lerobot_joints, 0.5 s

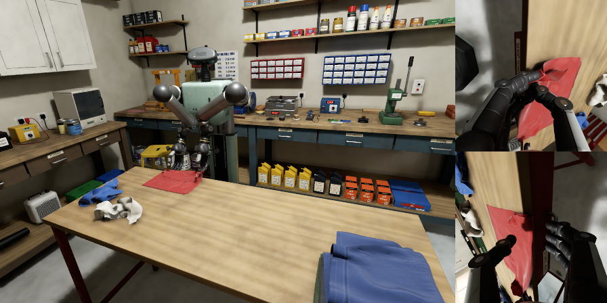R joints 106 -21 -140 138 -84 -47 77, 405 -83 859, 68 1 -73, -73 -1 -68, 50, tips 0 -35 145, 23 33 147, 0 33 147, -23 33 147. L joints 106 24 -123 139 -72 -36 22, 427 130 884, 47 -1 -88, 88 0 47, 0, tips 0 6 146, 23 5 144, 0 -11 149, -23 1 145. Torso joints 716. Base. Camera 1435 801 1463, -83 -41 -37, -42 91 -5
{"right_j1.pos": 106.0, "right_j2.pos": -21.0, "right_j3.pos": -140.3, "right_j4.pos": 137.6, "right_j5.pos": -83.6, "right_j6.pos": -46.6, "right_j7.pos": 77.2, "right_grip.pos": 40, "right_thumb_x.pos": 0.0, "right_thumb_y.pos": -34.9, "right_thumb_z.pos": 145.2, "right_index_x.pos": 23.0, "right_index_y.pos": 32.8, "right_index_z.pos": 146.8, "right_middle_x.pos": 0.0, "right_middle_y.pos": 32.8, "right_middle_z.pos": 146.6, "right_ring_x.pos": -23.0, "right_ring_y.pos": 32.7, "right_ring_z.pos": 147.0, "left_j1.pos": 105.6, "left_j2.pos": 23.6, "left_j3.pos": -122.7, "left_j4.pos": 138.6, "left_j5.pos": -71.8, "left_j6.pos": -35.7, "left_j7.pos": 22.2, "left_grip.pos": 0, "left_thumb_x.pos": 0.0, "left_thumb_y.pos": 5.7, "left_thumb_z.pos": 145.9, "left_index_x.pos": 23.0, "left_index_y.pos": 4.7, "left_index_z.pos": 144.1, "left_middle_x.pos": 0.0, "left_middle_y.pos": -10.8, "left_middle_z.pos": 148.7, "left_ring_x.pos": -23.0, "left_ring_y.pos": 0.8, "left_ring_z.pos": 144.9, "t1.pos": 716.2, "forward.pos": 0.0, "left.pos": 0.0, "turn_left.pos": 0.0}

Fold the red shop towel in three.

{"right_j1.pos": 104.7, "right_j2.pos": -19.1, "right_j3.pos": -142.3, "right_j4.pos": 134.2, "right_j5.pos": -81.4, "right_j6.pos": -48.9, "right_j7.pos": 72.3, "right_grip.pos": 40, "right_thumb_x.pos": 0.0, "right_thumb_y.pos": -34.5, "right_thumb_z.pos": 144.7, "right_index_x.pos": 23.0, "right_index_y.pos": 33.1, "right_index_z.pos": 146.9, "right_middle_x.pos": 0.0, "right_middle_y.pos": 32.9, "right_middle_z.pos": 146.5, "right_ring_x.pos": -23.0, "right_ring_y.pos": 33.0, "right_ring_z.pos": 147.0, "left_j1.pos": 105.6, "left_j2.pos": 23.6, "left_j3.pos": -122.7, "left_j4.pos": 138.7, "left_j5.pos": -71.8, "left_j6.pos": -35.8, "left_j7.pos": 22.3, "left_grip.pos": 0, "left_thumb_x.pos": 0.0, "left_thumb_y.pos": -5.8, "left_thumb_z.pos": 140.3, "left_index_x.pos": 23.0, "left_index_y.pos": 4.2, "left_index_z.pos": 144.8, "left_middle_x.pos": 0.0, "left_middle_y.pos": 1.7, "left_middle_z.pos": 143.8, "left_ring_x.pos": -23.0, "left_ring_y.pos": 0.8, "left_ring_z.pos": 144.9, "t1.pos": 716.2, "forward.pos": -0.1, "left.pos": 0.0, "turn_left.pos": 0.0}
